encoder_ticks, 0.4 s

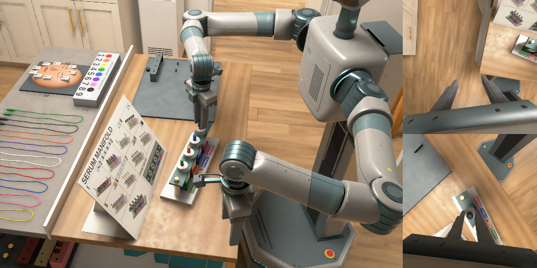R joints 86 21 -83 110 -92 96 64, 526 -25 158, 0 0 -100, -41 91 0, 30. L joints 104 70 -88 95 -84 104 -154, 553 520 278, 0 0 -100, 0 -100 0, 71. Torso joints 752. Base. Camera 754 1086 1181, -15 -71 -69, -98 19 2
3028,2285,1099,3298,1002,3141,2780,30,3232,2844,1044,3129,1094,3235,295,71,752,0,0,2048

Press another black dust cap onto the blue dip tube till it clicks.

3041,2288,1108,3299,1020,3150,2779,30,3232,2844,1044,3129,1094,3235,295,71,752,0,0,2048
